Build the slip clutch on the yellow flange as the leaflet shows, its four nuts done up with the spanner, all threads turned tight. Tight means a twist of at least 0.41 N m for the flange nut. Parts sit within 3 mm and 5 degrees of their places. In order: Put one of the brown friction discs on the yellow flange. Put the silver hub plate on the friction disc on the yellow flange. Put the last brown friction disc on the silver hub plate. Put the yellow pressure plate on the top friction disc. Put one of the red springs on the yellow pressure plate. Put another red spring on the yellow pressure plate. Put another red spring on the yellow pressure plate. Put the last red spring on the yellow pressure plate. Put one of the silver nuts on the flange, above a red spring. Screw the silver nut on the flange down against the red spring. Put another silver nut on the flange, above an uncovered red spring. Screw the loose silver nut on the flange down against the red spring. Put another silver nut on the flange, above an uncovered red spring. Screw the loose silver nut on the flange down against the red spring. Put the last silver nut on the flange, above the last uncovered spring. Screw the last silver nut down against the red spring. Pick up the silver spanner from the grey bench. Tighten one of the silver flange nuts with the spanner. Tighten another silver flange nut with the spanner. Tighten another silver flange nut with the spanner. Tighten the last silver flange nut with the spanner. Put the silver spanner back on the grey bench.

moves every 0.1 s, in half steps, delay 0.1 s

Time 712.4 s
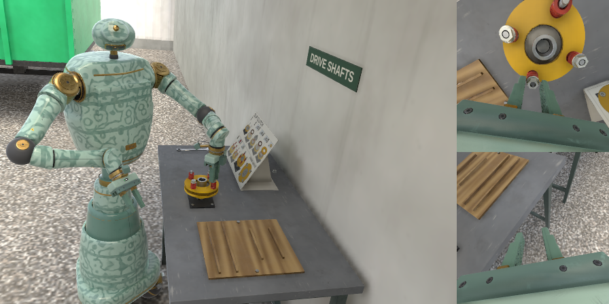C524 R436696546559570460443501418033e340643537 L502691606499600499535501594026e487644677

L500498500500432500500
L498500501500476500487
L499500503
hold
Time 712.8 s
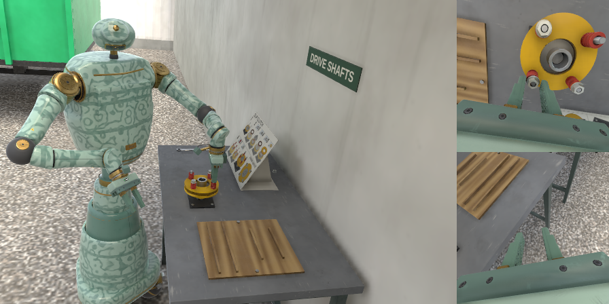C524 R436696546559570460443501418033e340643537 L502691606499600499484500599018e487643677

hold
L500500500500508500500
L500500500500548500500
L500500500500592500500
